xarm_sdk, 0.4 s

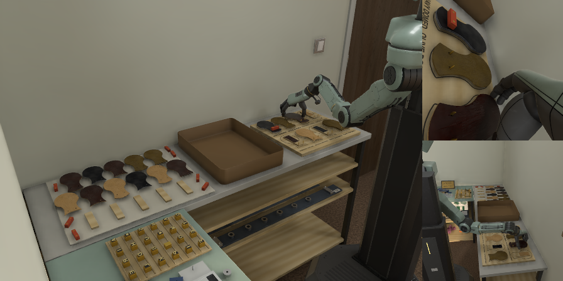R -125 -714 41, -22 -27 -94, 71 -70 4, 90, tips 19 1 148, 31 111 150, 8 108 150, -13 49 78. Base. Camera 1323 687 879, -47 -75 -45, -84 54 -2
arm.set_servo_cartesian([-124.6, -714.1, 40.7, 177.9, 20.2, 44.8])
arm.set_gripper_position(662)
arm.move_thumb(19.5, 1.1, 148.4)
arm.move_index(31.0, 111.5, 149.5)
arm.move_middle(8.0, 108.3, 149.7)
arm.move_ring(-13.4, 48.8, 78.0)
base.move(0.0, 0.0, 0.0)

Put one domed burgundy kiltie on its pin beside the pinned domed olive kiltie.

arm.set_servo_cartesian([-120.9, -713.9, 82.2, 177.9, 20.3, 44.8])
arm.set_gripper_position(732)
arm.move_thumb(19.5, -3.4, 148.4)
arm.move_index(31.0, 115.7, 149.6)
arm.move_middle(8.1, 115.0, 149.7)
arm.move_ring(-13.4, 48.8, 78.1)
